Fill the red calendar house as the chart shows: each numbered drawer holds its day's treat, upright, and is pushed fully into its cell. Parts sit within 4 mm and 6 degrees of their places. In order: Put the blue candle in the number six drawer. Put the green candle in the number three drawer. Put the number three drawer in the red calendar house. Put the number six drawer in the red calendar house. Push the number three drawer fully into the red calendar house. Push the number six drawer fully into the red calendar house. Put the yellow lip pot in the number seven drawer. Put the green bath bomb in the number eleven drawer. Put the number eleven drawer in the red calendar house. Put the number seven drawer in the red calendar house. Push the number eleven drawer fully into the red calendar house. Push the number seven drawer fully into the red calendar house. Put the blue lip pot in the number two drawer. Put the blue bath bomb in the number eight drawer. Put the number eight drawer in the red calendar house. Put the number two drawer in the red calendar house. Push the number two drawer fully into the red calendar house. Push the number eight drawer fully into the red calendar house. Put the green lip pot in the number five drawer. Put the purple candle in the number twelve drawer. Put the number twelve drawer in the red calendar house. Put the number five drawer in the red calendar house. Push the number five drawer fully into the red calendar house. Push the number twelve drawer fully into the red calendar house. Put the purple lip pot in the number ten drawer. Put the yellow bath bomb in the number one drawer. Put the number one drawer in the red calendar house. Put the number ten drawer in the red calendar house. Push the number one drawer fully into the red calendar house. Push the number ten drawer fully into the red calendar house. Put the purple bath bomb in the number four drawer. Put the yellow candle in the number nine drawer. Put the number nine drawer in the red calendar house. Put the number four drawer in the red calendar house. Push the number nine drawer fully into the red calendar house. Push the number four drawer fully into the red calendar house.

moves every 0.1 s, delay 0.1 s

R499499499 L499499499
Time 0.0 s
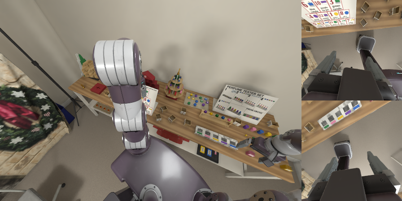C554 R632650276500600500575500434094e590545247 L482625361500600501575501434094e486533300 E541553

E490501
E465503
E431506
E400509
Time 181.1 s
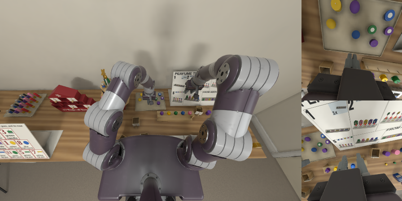C557 R570645364500597526600500499030e554544295 L499677360500600500600500501004e478565318 E500557

B520458500
B518463499
B515468499
B512474500
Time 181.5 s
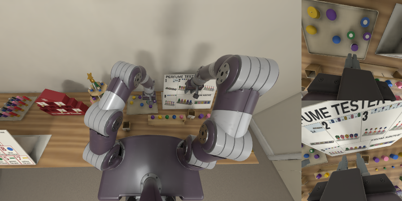C557 R570645364500597526600500499030e555544295 L499677360500600500600500501004e479565318 E500557

B509480500
B507486500
B504491500
hold
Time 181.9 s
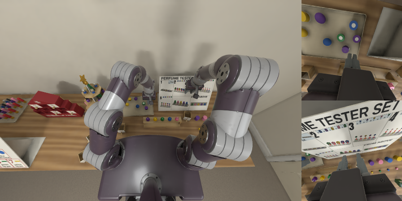C557 R570645364500597526600500500030e556544296 L499677360500600500600500501004e480565319 E500557

hold
hold
hold
hold
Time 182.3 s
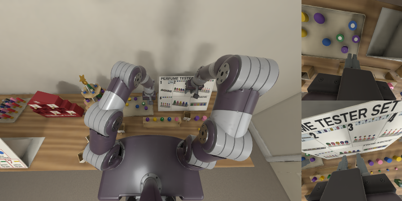C557 R570645364500597526600500499030e558544297 L500677360500600500600500501004e481565320 E500557

L497502514500500500539
L494505529
L492508541
L491510545500499500500
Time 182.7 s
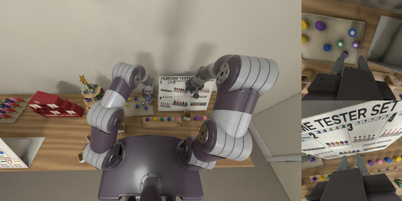C557 R570645364500597526600500499030e557544297 L498678368500600500600500501043e480568323 E500557

L492516537
L495520524
L497514511
L499505503
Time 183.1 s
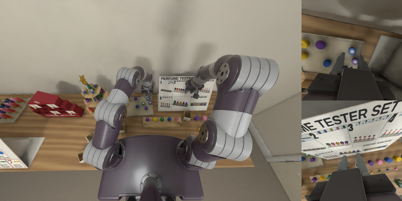C557 R571645364500597526600500499030e558544296 L495685381500600499600500502043e479581331 E500557

hold
hold
hold
L500507500501500500500
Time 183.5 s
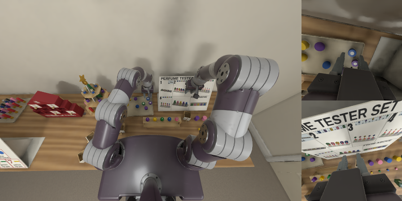C557 R571645364500597526600500499030e558544296 L495686382500600499600500502043e479582332 E500557

L501514500
L501517500
L500515500
L499509499
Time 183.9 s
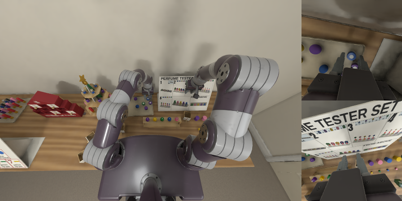C557 R570645364500597526600500499030e558544296 L496692382500600500600500502043e480586333 E500557

hold
L500499499
L500499499501499500460
L500499499501499500460
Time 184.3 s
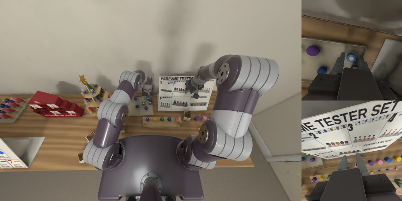C557 R571645364500597526600500499030e558544296 L496693382500600500600500502038e480588334 E500557

L499499499500500500471
hold
hold
hold
R484502498499498500513 L499484498
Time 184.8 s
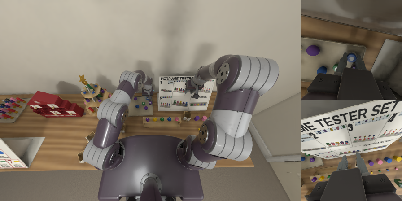C557 R570645364500597526600500499030e558544296 L496693382500600500600500502029e480588334 E500557

R468504498498496499500 L496470497
R455506497497494499500 L485464490
R448508497497493499500 L472467483
R445509497497492500500 L462470477499500500500
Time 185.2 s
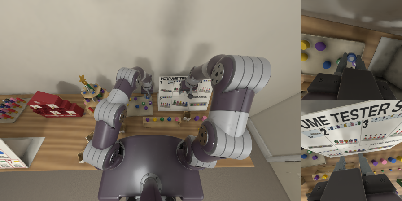C557 R560647363500597523600499504043e553544297 L493684380500600501600500502029e478579331 E500557

R445508497497492500500 L457472474
R446508497497492500500 L456475473
R446508498497492500500 L457475474
R446509498496493500500 L457475474
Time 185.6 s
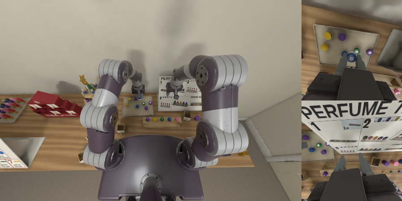C557 R537651363499598519599498515043e545546301 L477672371501600501600499502029e468564323 E500557

R446509498496493500500 L457474473
R446509497497492500500 L457475473
R446508497497492501500 L457475473
R447508497497493501500 L457475474
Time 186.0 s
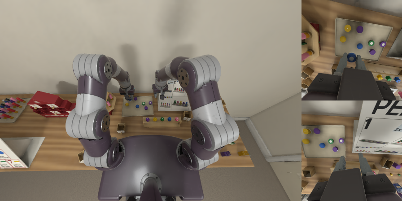C557 R515655362499599513597498526043e534551306 L460662360501600501600499502029e458553313 E500557

R447509498497493500500 L457474474
R447511498497492500500 L457475474
R448513498496492500500 L458475474499500500500
R453522497496492500500 L463478477
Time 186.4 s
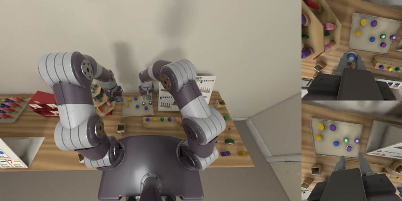C557 R493659362499600508593498536043e522558310 L442652350501600501600499502029e450545301 E500557

R460531498497492500500 L470482481
R472541499497492500500 L483490488
R484547499497493500500 L494495495
R494546499498495500500
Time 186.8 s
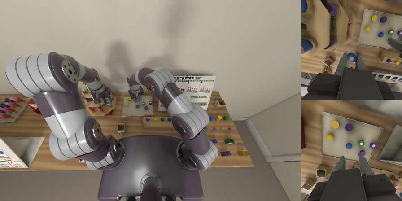C557 R477671361500600502589499546043e511571316 L430645342501600501600499502029e447541293 E500557

R499537499499496501500
R501521498
hold
R501500499
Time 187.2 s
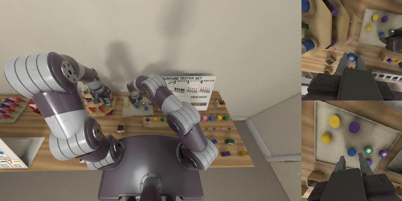C557 R475687361500600499586500552043e506582319 L429645342500600500600500502029e446541293 E500557

hold
hold
hold
hold
hold
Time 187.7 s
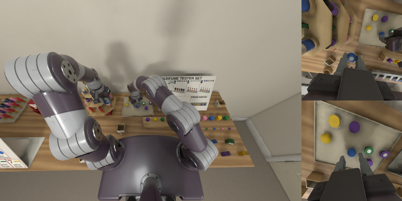C557 R475687361500600500586500551043e507582320 L429645342501600500600499502029e446541293 E500557

R502499499 L503499499
hold
hold
hold
R500507501
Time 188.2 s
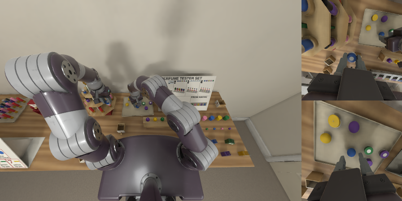C557 R475687361500600500586500551043e507582320 L430645342500600500600500502029e447541293 E500557

R499515503
R500518502501500499500
R500516501
R501510499
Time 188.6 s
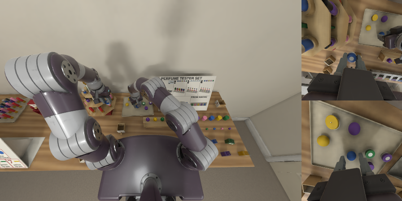C557 R475692362500600500586500551043e506587321 L430645342500600500600500502029e447541293 E500557

hold
hold
R501498499500500501460
R501499500500500500460
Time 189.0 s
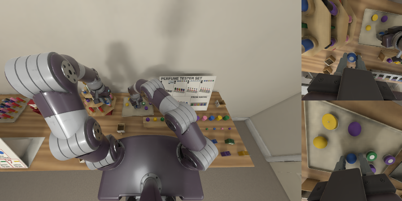C557 R475695362501600501586499551043e505589321 L430645342501600500600499502029e447541293 E500557

R501499500500500500466
hold
hold
hold
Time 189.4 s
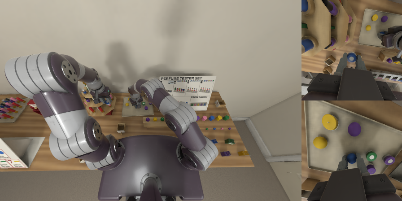C557 R475695362500600500586499551030e505589321 L430645342501600500600499502029e447541293 E500557

R501484498
R503470497
R514467496
R529471495499500500500
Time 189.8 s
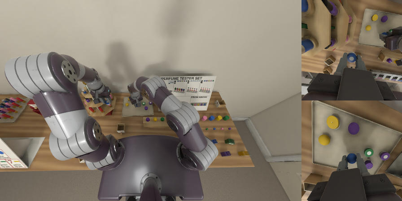C557 R476687361500600501586500552030e506584320 L430645342501600500600499502029e447541293 E500557

R542476494
R549481493
R552484492
R553483492
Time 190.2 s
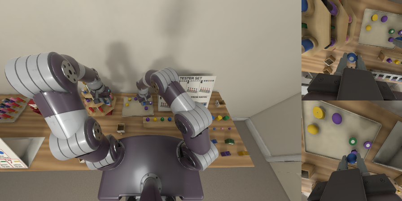C557 R493678359499600500586500552030e516571318 L430645342501600500600499502029e446541293 E500557

R554483492
R554483492
R553483492
R552484492
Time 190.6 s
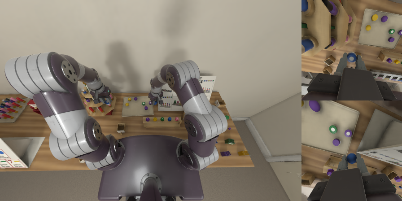C557 R514671357499600500586501552030e529561315 L430645342501600500600499502029e446541293 E500557

R553484491
R554486490
R555488489
R555490488
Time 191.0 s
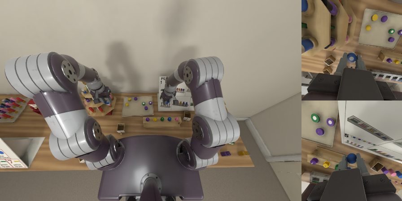C557 R536665353499600500586501552030e541554310 L430645342501600500600499502029e446541293 E500557

R554493486
R553496485
R553498484
R552499484
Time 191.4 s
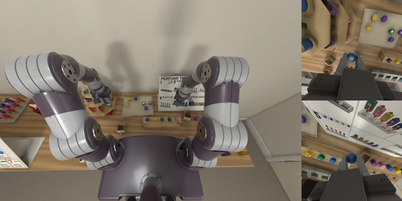C557 R558663348499600500586501552030e553550306 L430645342501600500600499502029e446541293 E500557

R546500484
R538500487
R522499492 L500499499
hold
